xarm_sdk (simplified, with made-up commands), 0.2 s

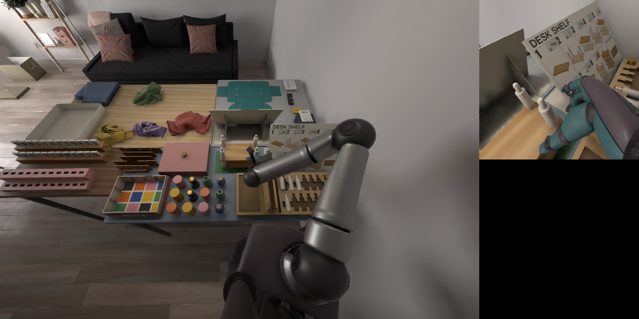R 480 268 167, 54 51 -67, 68 -73 0, 71, tips 15 -12 123, 16 105 124, 6 43 76, -9 40 66, -21 39 60. Camera 7 181 868, 49 20 -84, 38 -92 0
arm.set_servo_cartesian([479.7, 268.0, 167.4, -179.9, -48.0, 43.0])
arm.set_gripper_position(628)
arm.move_thumb(14.8, -12.1, 123.0)
arm.move_index(15.7, 104.8, 124.1)
arm.move_middle(6.1, 43.0, 75.8)
arm.move_ring(-9.5, 40.0, 65.9)
arm.move_little(-21.4, 39.3, 59.6)

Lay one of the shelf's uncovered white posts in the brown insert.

arm.set_servo_cartesian([481.9, 269.7, 165.0, -179.9, -48.0, 43.0])
arm.set_gripper_position(617)
arm.move_thumb(14.9, -7.3, 123.6)
arm.move_index(14.8, 100.1, 124.3)
arm.move_middle(6.1, 43.7, 74.7)
arm.move_ring(-9.5, 40.0, 65.7)
arm.move_little(-21.1, 38.5, 58.8)
